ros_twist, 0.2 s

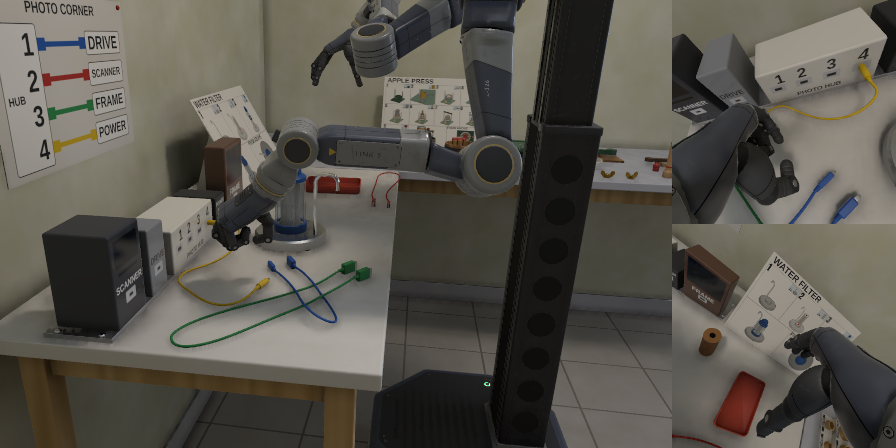R 392 -278 310, 0 0 -100, 100 0 0, 96, tips 15 -12 123, 21 106 124, 4 106 125, -13 107 122, -28 104 102. L 480 297 61, -3 -30 -95, -96 -24 11, 12, tips 17 -27 106, 18 -67 107, 6 -43 74, -10 -40 66, -22 -39 59. Base. Camera 208 1183 433, 11 -94 -33, -99 -13 2

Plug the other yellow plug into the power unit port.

right_twist: {linear: {x: -0.001, y: 0.002, z: 0.001}, angular: {x: 0.00, y: 0.00, z: 0.00}}
right_gripper: {position: 0.096}
right_thumb: {thumb_x: 0.000, thumb_y: 0.000, thumb_z: 0.000}
right_index: {index_x: 0.000, index_y: 0.000, index_z: 0.000}
right_middle: {middle_x: 0.000, middle_y: 0.000, middle_z: 0.000}
right_ring: {ring_x: 0.000, ring_y: 0.000, ring_z: 0.000}
right_little: {little_x: 0.000, little_y: 0.000, little_z: 0.000}
left_twist: {linear: {x: -0.048, y: 0.096, z: -0.038}, angular: {x: 0.08, y: -0.16, z: -0.95}}
left_gripper: {position: 0.013}
left_thumb: {thumb_x: 0.000, thumb_y: 0.000, thumb_z: 0.000}
left_index: {index_x: 0.000, index_y: 0.000, index_z: 0.000}
left_middle: {middle_x: 0.000, middle_y: 0.000, middle_z: 0.000}
left_ring: {ring_x: 0.000, ring_y: 0.000, ring_z: 0.000}
left_little: {little_x: 0.000, little_y: 0.000, little_z: 0.000}
cmd_vel: {linear: {x: 0.000, y: 0.000}, angular: {z: 0.00}}
